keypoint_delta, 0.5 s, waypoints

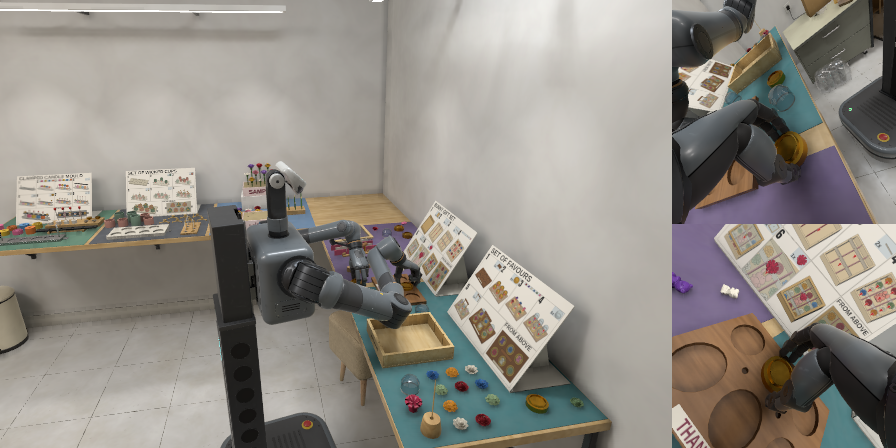R 279 841 1532, 1 100 -2, 87 0 50, 62, tips 17 7 123, 27 86 125, 6 86 125, -13 40 67. L 78 851 1580, 0 100 0, -35 0 94, 48, tips 16 -14 124, 27 -80 125, 6 -78 124, -13 -40 62. Base. Camera 871, 0 35 94, 100 1 0

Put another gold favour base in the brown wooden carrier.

R495480495496500498504500502t500500500i500500500m500500500r500500500 L500496500505500487495500513t501487498i499508499m500506498r500499496
